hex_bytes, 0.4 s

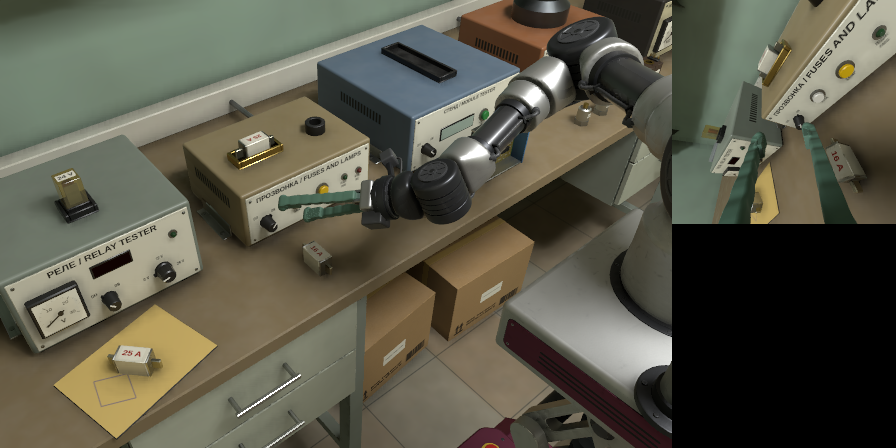R -67 652 788, -84 41 35, 54 73 43, 55. Camera 776, -1 66 75, 100 1 0

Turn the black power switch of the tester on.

done
